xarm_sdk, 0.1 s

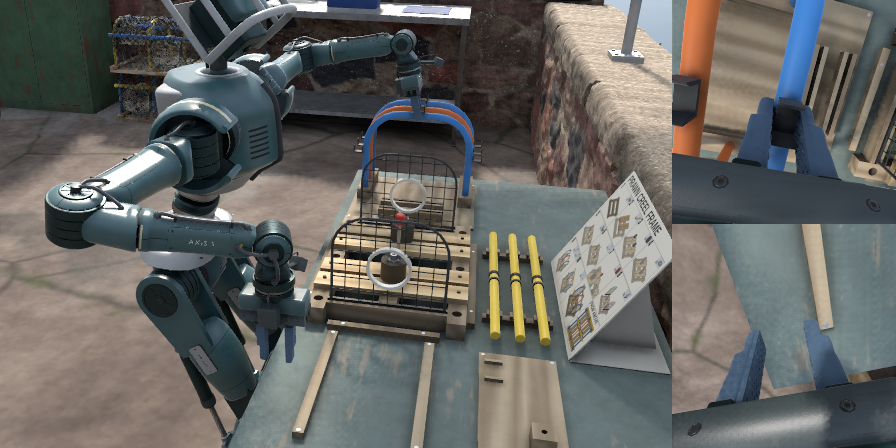R 264 -462 121, 2 0 -100, 100 -4 2, 34. L 437 523 265, 26 -1 -97, -2 -100 0, 19. Base. Camera 512 -1406 826, -14 89 -43, 99 17 2
right.set_servo_cartesian([263.6, -462.4, 120.7, 179.1, 0.1, 87.7])
right.set_gripper_position(262)
left.set_servo_cartesian([436.9, 523.5, 265.0, 180.0, -15.1, -1.3])
left.set_gripper_position(146)
base.move(0.0, 0.0, 0.0)

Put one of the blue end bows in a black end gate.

right.set_servo_cartesian([263.5, -462.4, 120.9, 179.1, 0.1, 87.7])
left.set_servo_cartesian([436.9, 523.5, 288.0, 180.0, -15.2, -1.3])
left.set_gripper_position(11)
base.move(0.0, -0.2, 0.0)
